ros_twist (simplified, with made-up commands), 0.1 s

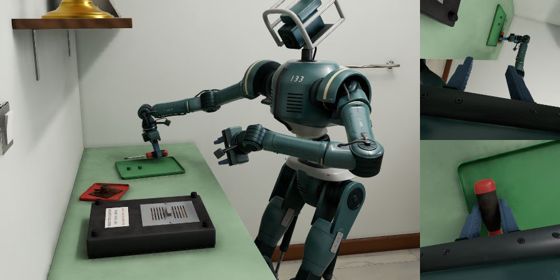R 316 -675 47, -24 6 -97, 19 98 1, 29. L 412 42 242, 0 -91 -42, -1 -42 91, 56. Base. Camera 1178 1298 659, -49 -84 -25, -86 50 -1

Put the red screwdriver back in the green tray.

right_twist: {linear: {x: 0.004, y: -0.002, z: -0.033}, angular: {x: 0.00, y: 0.00, z: 0.00}}
right_gripper: {position: 0.000}
left_twist: {linear: {x: 0.000, y: 0.000, z: 0.000}, angular: {x: 0.00, y: 0.00, z: 0.00}}
left_gripper: {position: 0.056}
cmd_vel: {linear: {x: 0.000, y: 0.000}, angular: {z: 0.00}}
